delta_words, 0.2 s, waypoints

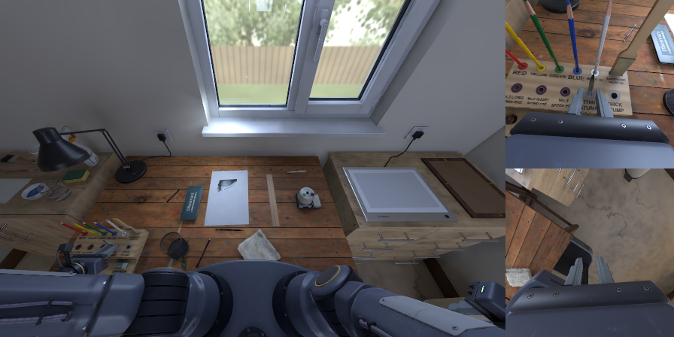R 471 497 -12, 0 100 0, 64 0 -76, 27. L -562 711 186, 0 71 71, 100 0 0, 23. Base. Head 0 50. Camera 781, 0 77 64, 100 0 0

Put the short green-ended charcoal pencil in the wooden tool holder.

R right 0 tipaway 0 L right 8 up 16 near 25 tipnear 1 cw 2 open 3
